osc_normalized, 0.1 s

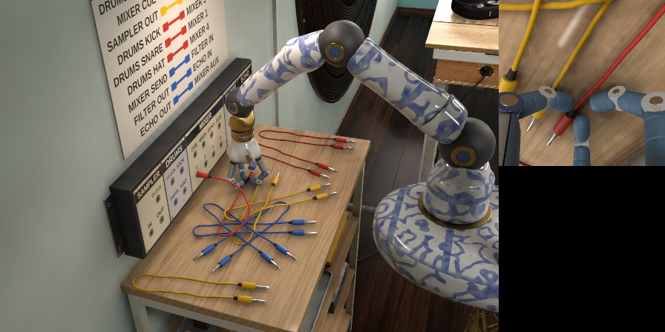R 599 -50 7, -1 0 -100, 99 12 -1, 20, tips 0 -18 133, 16 9 132, -15 9 132. Base. Camera 90 1079 896, 33 -76 -56, -93 -37 -5

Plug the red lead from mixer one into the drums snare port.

[0.000, 0.000, -0.015, 0.000, 0.000, 0.000, 0.72, 0.000, 0.000, 0.000, 0.000, 0.000, 0.000, 0.000, 0.000, 0.000, 0.000, 0.000, 0.000]
